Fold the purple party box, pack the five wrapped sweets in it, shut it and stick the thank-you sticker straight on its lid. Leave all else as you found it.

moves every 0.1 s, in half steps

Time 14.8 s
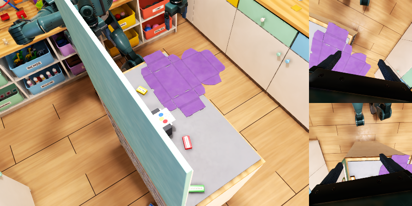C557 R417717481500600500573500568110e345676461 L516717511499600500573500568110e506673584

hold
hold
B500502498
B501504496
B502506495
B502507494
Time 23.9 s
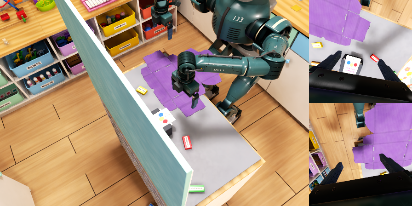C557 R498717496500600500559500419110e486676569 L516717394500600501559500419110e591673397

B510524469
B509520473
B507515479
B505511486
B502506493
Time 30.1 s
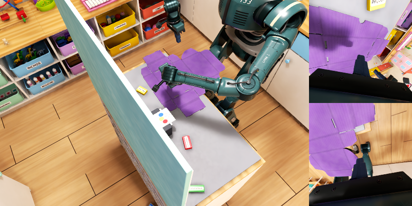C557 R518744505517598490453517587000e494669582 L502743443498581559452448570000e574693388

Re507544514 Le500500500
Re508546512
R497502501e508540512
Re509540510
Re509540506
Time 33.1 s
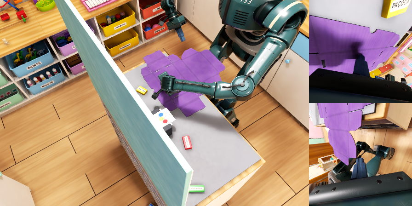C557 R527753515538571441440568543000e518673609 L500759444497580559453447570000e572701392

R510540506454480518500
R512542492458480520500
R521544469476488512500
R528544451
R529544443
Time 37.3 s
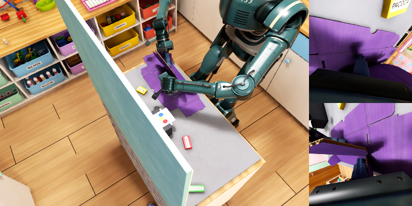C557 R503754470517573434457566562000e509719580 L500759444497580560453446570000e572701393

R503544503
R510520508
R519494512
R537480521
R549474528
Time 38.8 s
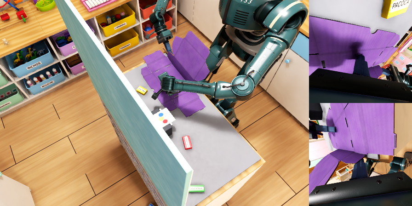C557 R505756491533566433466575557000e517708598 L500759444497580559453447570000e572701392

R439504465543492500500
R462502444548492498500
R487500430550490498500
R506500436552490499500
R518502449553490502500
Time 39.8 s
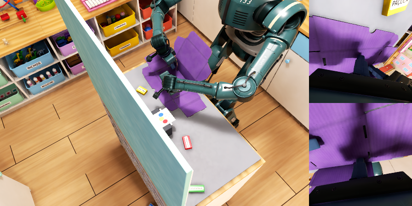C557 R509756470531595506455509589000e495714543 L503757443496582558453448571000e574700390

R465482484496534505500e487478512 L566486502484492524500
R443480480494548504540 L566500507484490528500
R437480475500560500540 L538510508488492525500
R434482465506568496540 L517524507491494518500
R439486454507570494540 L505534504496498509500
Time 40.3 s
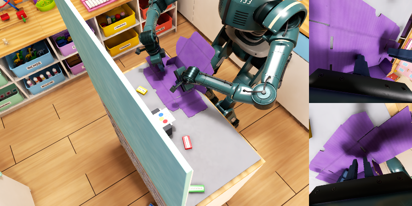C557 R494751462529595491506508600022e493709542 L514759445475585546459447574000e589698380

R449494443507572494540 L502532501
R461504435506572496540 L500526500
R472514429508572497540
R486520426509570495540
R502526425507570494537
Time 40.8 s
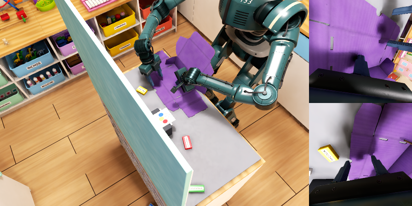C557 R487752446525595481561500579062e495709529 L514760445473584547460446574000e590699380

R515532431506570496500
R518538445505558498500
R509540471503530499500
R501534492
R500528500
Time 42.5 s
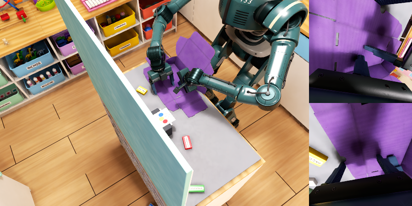C557 R497758436516595475588498548093e499714525 L517760444474584547460446574000e593698379

R518486509502498494500
R520472510
R524466510
R530468512
R533472515
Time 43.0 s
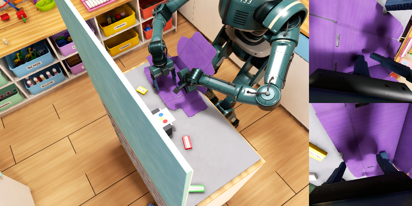C557 R499752438517595475588497548090e498713526 L517760444474584547460446574000e593698379

R520474514
R515480510501500496492
R489492500505498493500
R454504490507498488486
R431512494509498482500
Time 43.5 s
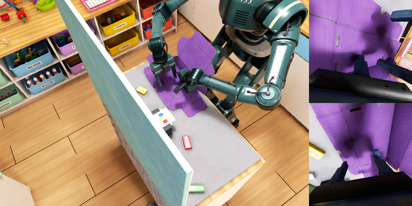C557 R500747440523595478587490549074e497711525 L517760444474584547460446574000e593698379

R424520507510496480484
R437534524508496484500
R455542538507498488484
R476526538501500492500
R490500530495502496487
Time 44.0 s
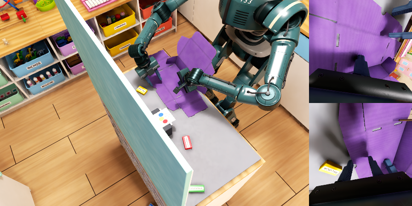C557 R486754446536592485583475550045e496709524 L517760444474584547460446574000e593698379

R505478521
R514468519498500499493e495506524
R525468518
R537472521
R546482525495502502500
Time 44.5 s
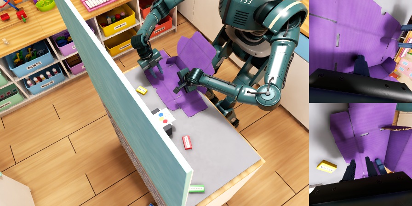C557 R492746452536591482583476550030e495711532 L517760444474584547460446574000e593699379

R552494527490502504500
R550512526
R543528521
R533538515
R522538511
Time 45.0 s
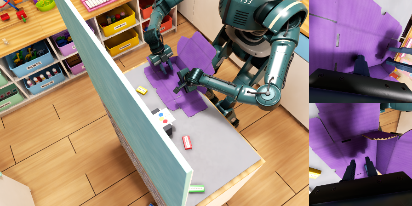C557 R503749458534591478584481550030e497717544 L517760444474584547460446574000e593699379

R510532506
R503526503
R501516503
R498502499
R490478494
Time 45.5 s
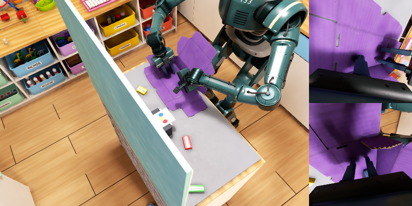C557 R505755460534591478584481550030e499719545 L517760444474584547460446574000e593699379

R479458487
R464452482
R449456476499498502490
R438458473494484509500
R427460478491464518471
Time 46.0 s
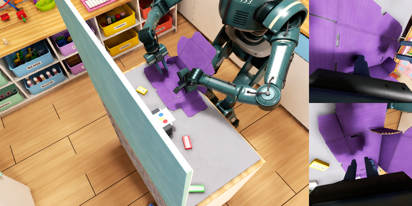C557 R495743454533592478582484555020e494712538 L517760444474584547460446574000e593699379

R421470499486436529500
R421486520485414537500
R423508532486404540500
R430528530488402536500
R455548527489402532500
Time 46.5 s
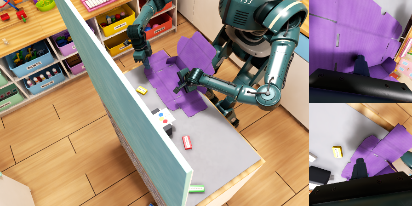C557 R477740458519597484531510595000e490702538 L517760444474584547460446574000e593699379

R478562523492404527500
R499566514497414514500
R505556515504428500500
R509534542510456485500
R512512572512482475500
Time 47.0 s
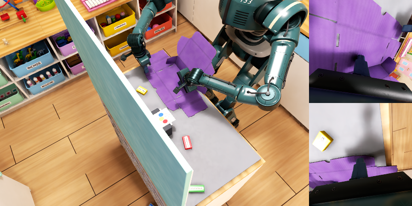C557 R474755465519598495454513588000e491704539 L517760444474584547460446574000e593699379

R535500568506498479500
R562496540497502490500
R570492498494502510500e511520539
R563492465493502528500
R548496450498500533500
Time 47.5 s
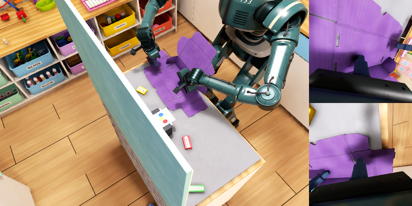C557 R488754472517598494454514588000e492707550 L517760444474584547460446574000e593699379

R527498453504500534500
R510500452505500530500
R501502453504500523500
R493504458502500512500
R488502465499506502500
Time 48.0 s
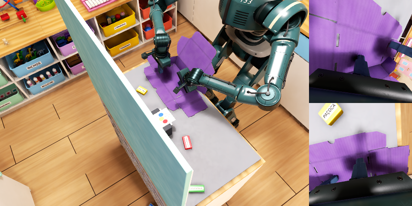C557 R492753460494600497452500588000e492707537 L517760444474584547460446574000e593699379

R501500481497532492500
R517496494495562485500 L500516500
R526494500492574482500 L501484492
R529494498493576480500 L506446481
R530498501495578481500 L518412454504500506500
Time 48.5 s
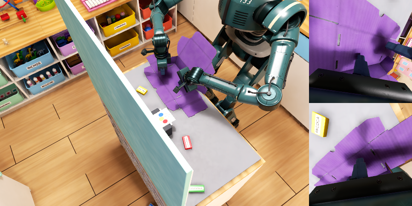C557 R496752457504600493503507600000e494711536 L517755442474585547459447574000e594696377

R532502500495578481500 L539408429510500513500e591456461
R530508499492578482500 L570440416519498518500e639470465
R528512500492576482500 L599478419523498522500e670478479
R525516501495576481500 L623508435525498523500
R522518498495572481500 L626524453523498522500
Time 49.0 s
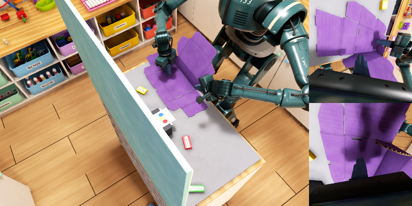C557 R504754458512597480569506572000e500721542 L539742423460570559469429563000e631688371

R513514499496546490500 L585522482516500515500
R504510500 L539514500
R498510499 L513510510504500501500
R500510500 L511510511504500501500
R502508501 L513508511504500501500
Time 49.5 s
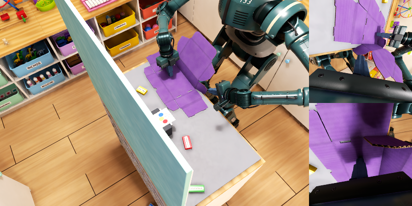C557 R506757457513596476583503556000e503724544 L552746422454562564474422557000e645685374

R500508500 L512508513504500501500e511506504
R499510502 L512508513505500504500e517522511
R500510500 L513510511e523528513
R500514500 L513510511504500501500e522532515
R500516500 L511508511506500502500e523534518
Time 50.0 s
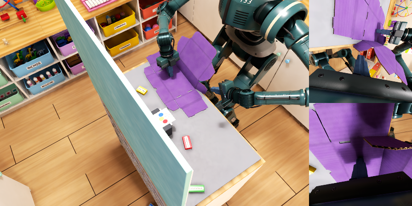C557 R506758457512596476582504556000e503724544 L555748426453559566476420555000e650690377

R500520500 L510508506e525532518
L507506503e519518512
hold
hold
hold
hold
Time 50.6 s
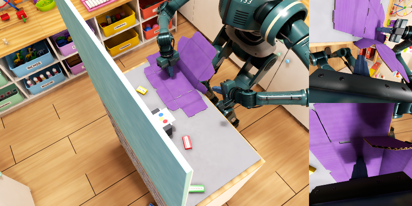C557 R506758457512596476582504556000e503724544 L557749427453557567477419554000e653694379

hold
L497502497
hold
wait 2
R493520502
R487520501
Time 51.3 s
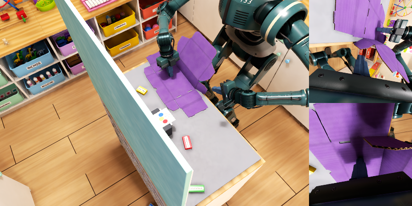C557 R506758457513596476582503557000e503724544 L557749427453557567477419554000e653695379

R480520503
R473516502 L491498496
R473492502 L458484477493502495500
R477464497502502501540 L421470460485502488500
R471444471499504497540 L391464483479502483500
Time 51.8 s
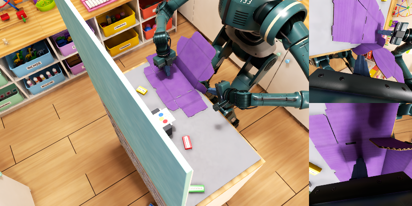C557 R501755457513596476583502556000e501722543 L548746422456562565475422558000e646701379

R458448449500508496540 L376468520476502480500
R450470431500510494540 L376482552475502477500
R454496420501510492540 L390502572475502477500
R473528421500508494540 L419540580480502481500
R494554429500508494540 L447574580484502485500
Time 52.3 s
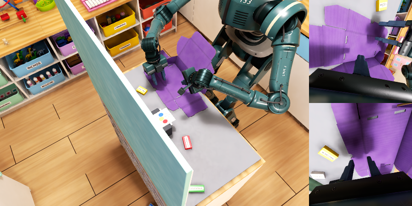C557 R492748441518595476586497550039e500715524 L520743433470581551464441572000e603715383

R502558456501506498540 L475578557491500490500
R502546484500502500537 L489562532
R502528501 L499552514
L500544504
R494514498 L499530497
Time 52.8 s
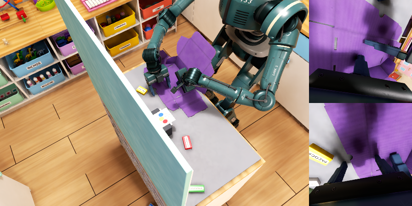C557 R493758434518595475588495548088e503717520 L515760444475585547461447575000e597721390

hold
R498514499501500498500
hold
R500512500503500497500 L500520496
R506506496510500502500 L502506494
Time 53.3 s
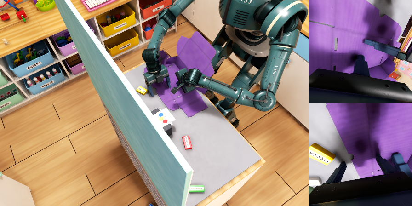C557 R492758433517595475588496547089e502717519 L515760444475584548461446575000e597721389

R512500492517500505500 L506488491
R517500494519498506500 L515488484
R517504500517498507500 L524496484
R515506506511500504500 L519518490
R514508508 L506532496
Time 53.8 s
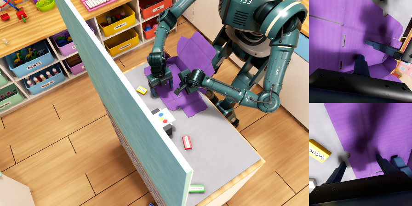C557 R495758433511599488588496547090e503714513 L519759441475585547460447575000e601720387

R518508509 L503528499
R520508510
R518508509
R516506508
R514496508
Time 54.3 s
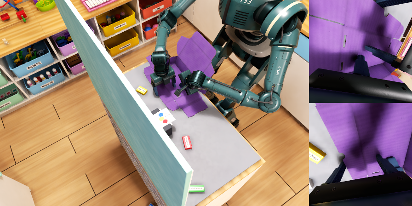C557 R498758434510599488589497546092e503715515 L519760441474584548461446575000e602720387

R514484508
R518472509500498494500
R522468511497498492500
R527470513489500489500
R530472516484500485500
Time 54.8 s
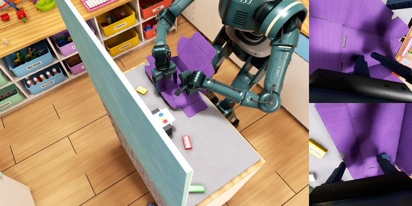C557 R501751436512598483588498547091e502715519 L519760441475584548461446575000e602720387

R532478517486500486500
R528486516494500489491
R499496508501498487500
R463506500507496483482
R433512501510496480500
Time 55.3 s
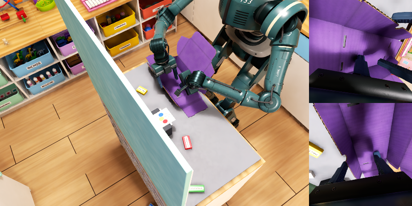C557 R501747438522595478587491548074e501716522 L519760441474584548461446575000e602720387

R420518511510498480484
R431530528509498482500
R451542541508498486500
R473532530
hold
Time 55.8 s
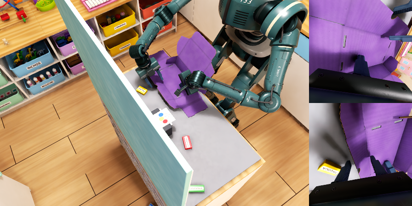C557 R487755445536592485584475549058e499713521 L519760441474584548461446575000e602720387

hold
R498502499502500501500
R498502499
R498500499500500500488
R499496508496500499500
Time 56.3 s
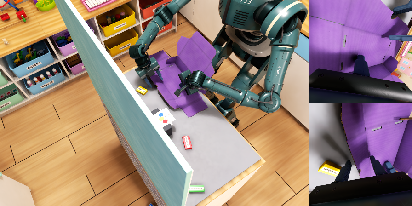C557 R487755445535592485584476549052e499712521 L519760441474584548461446575000e602720387

R500490517495502496483
R503478520495502496500
R512468518498500499493e499508523
R527468519
R539472522
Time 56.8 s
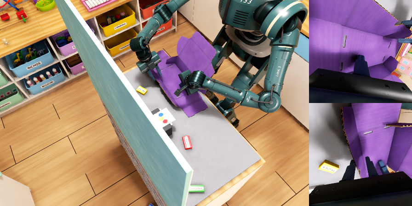C557 R490748450536592482584476549031e498715528 L519760441474584548461446575000e602720387

R548480525496500500500
R554490526490502503500
R552508525490502503500
R549526522
R536538517
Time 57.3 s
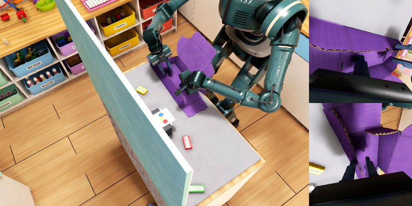C557 R502748456533591476586482549031e501722540 L519760441474584548461446575000e602720387

R525540512
R518542509503498497500
R516546508
R513546510
R512540509
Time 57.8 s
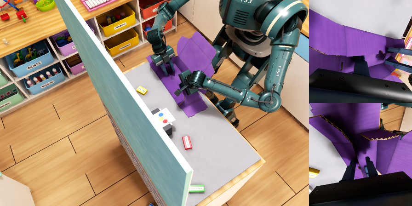C557 R505751457531591473586485549031e503724543 L519760441474584548462446575000e602720387

R503518503
R493494497
R475476486
R456464476501498496489
R438460473498484506500
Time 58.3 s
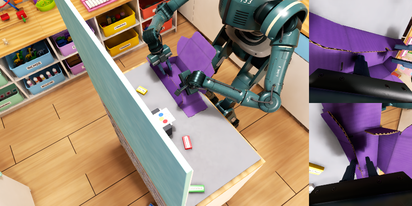C557 R500746455534591477585481550027e500720538 L519760441474584548461446575000e602720387

R427458478493466517473
R422468497489440528500
R417482519485416537500
R422506529485404539500e481470514
R430526530488402536500
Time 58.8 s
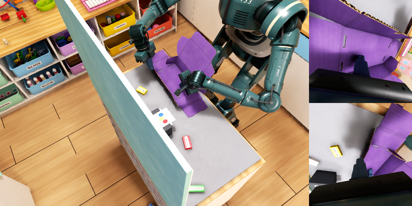C557 R482739455523596482551504586000e493708534 L519760441474584548461446575000e602720387

R452548528491402533500
R478560523491404529500
R496564516496412516500
R506558513504426501500
R509538538510454485500
